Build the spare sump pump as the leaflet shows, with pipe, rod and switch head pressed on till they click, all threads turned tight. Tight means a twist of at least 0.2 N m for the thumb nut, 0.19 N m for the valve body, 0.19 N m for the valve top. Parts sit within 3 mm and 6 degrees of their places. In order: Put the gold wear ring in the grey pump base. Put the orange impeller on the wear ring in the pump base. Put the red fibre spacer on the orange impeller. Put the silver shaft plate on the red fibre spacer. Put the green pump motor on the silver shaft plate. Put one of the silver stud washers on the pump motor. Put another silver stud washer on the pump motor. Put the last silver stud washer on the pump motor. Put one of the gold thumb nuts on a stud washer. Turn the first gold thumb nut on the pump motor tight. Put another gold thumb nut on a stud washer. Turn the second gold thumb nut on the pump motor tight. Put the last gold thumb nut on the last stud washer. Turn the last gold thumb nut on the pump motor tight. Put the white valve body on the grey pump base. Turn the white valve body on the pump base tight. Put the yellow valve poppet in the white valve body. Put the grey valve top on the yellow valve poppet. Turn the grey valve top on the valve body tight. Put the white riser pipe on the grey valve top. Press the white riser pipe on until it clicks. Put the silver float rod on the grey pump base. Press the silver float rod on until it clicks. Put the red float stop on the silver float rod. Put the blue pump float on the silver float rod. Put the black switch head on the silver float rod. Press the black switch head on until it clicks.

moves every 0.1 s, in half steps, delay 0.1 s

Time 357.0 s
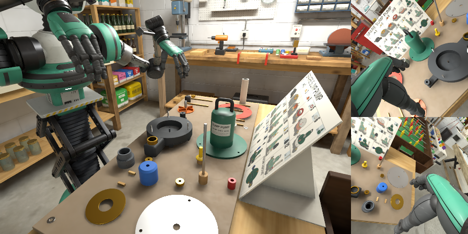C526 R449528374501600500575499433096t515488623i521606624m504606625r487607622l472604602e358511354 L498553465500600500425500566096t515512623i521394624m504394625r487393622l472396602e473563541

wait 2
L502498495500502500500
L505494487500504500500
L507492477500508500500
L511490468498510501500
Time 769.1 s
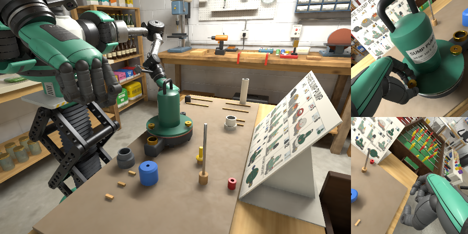C526 R467533329501600500594499465014t518526607i517568608m507543574r490541566l478539560e363514339 L494587446498599483420509560016t520471625i526438626m505441624r490459557l478460552e476514550

L497498496t500501500i500498500m500497500
Lt500501500i500497500m500497500
L498500498500500500500t499503499i500495500m501494500r500501504l501500502
Lt497503499i499496499m501493500l501502503
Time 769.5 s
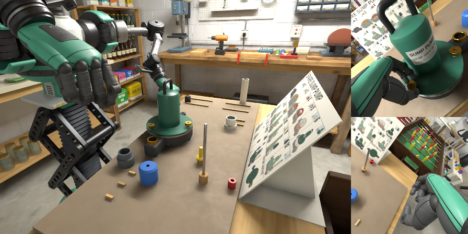C526 R466534328501600501594499465014t518526607i517568608m507543574r490541566l478539560e363514339 L494587445498598483421509560022t519473625i526435626m505436625r490459558l478460553e476514550

Lt496502500i498497500m501495501l501501505
Lt497500500i498499500m501499501r500500505
L500500502500486500500l500500503
L501500504500460500500r500499503
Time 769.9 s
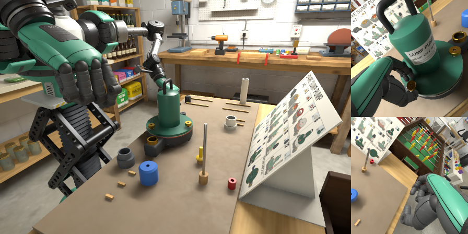C526 R466534328501600501594499465014t518526607i517568608m507543574r490541566l478539560e363514339 L494587446499598483418509557027t516474624i524432626m506432625r490460564l479461558e476514549

L498500502500442500500r500500502l500500501e520514457
L498500500500436500500l500500501
L498498498500448500500t499496500i500506500m500505500
L500500498502474500500
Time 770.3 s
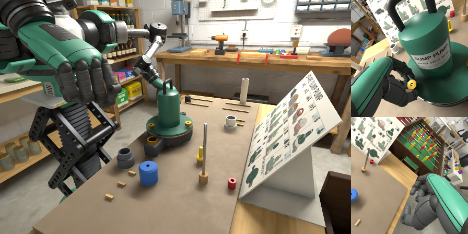C526 R466534328501600501594499465014t518526607i517568608m507543574r490541566l478539560e363513339 L494587446506598483402509519025t515473624i524433626m507433626r490460566l478461559e481518540

L500500500t500496500i500506500m500506500
Lt500501500i500506500m500506500
Li500502500m500506500
Lt501492498i499504498m499503498
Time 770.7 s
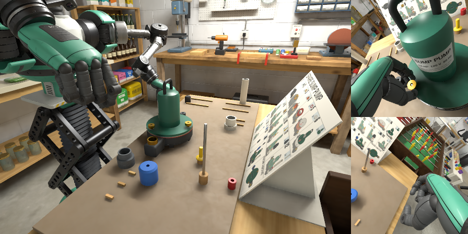C526 R466534328501600501594499465014t518526607i517568608m507543574r490541566l478539560e363513339 L494587446506598484402509516020t515474625i524439626m507439626r490460566l478461559e481518539

Lt502478493i498509496m499507495r500500498l501499498
Lt503467487i497515494m499513492r500500497
L500498502500510500500t504466486i497516494m499515493l501499497
L502498502500526500500t504468487i497517494r500500497e490490530
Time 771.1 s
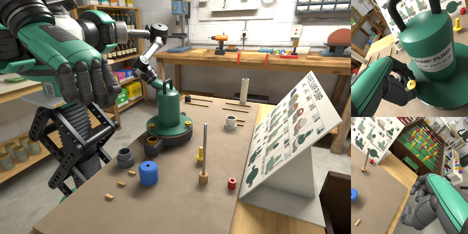C526 R466534328501600501594499465014t518526607i517568608m507543574r490541566l478539560e363513339 L494587446506599484402509519015t514470624i523439625m506440625r490460563l479460557e481518540

L502498500498538500500t504472489i498516494m499513494r500500497l500500498
L502498500498542500500t504470488l500500498
L500498500500544500500t502471489m500511495r500500497l500500498e485484533
L500498498500544498500t501470487i497517493l500499498
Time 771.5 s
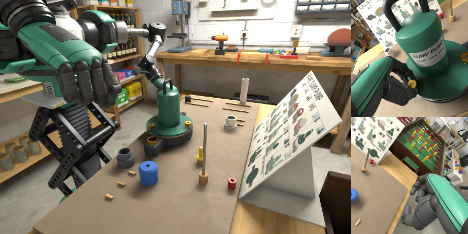C526 R467534329501600501594499465014t518526607i517568608m507543574r490541566l478539560e363513339 L494587446500599483412508547014t518469624i525439625m505441624r490460560l479460555e478515547

L499498496498534498500t499469487i496518493m501512494r500499497l500499498
L499496496498516500500i496517493l500499498
Lt497470487l500499498
L497496496r499499499
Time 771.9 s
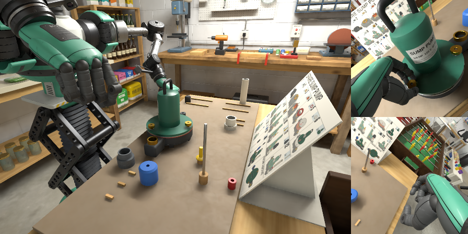C526 R467533329501600500594499465014t518526607i517568608m507543574r490541566l478539560e363513339 L494587446498598483420509560013t520469624i525440625m506442624r491459557l478459552e476514550

hold
Lt497484495i497509497m500506498
Lt501500500i500501500m500501500r501501500l500500501
Lt500501500i500499500m500499500
